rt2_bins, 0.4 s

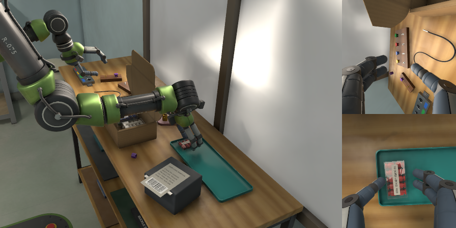R 624 -214 33, 33 -2 -94, 3 -100 4, 51, tips 0 -35 145, 12 34 147, -12 34 147. L 454 221 161, 81 0 -59, -59 0 -81, 44, tips 0 32 145, 12 -30 146, -12 -30 146. Base. Camera 117 -989 682, 42 75 -51, 88 -47 3

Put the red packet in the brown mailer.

0 128 129 126 128 128 128 151 128 128 128 128 128 128 128 128 128 128 128 128 128 128 128 164 128 128 128 128 128 128 128 128 128 128 128 128
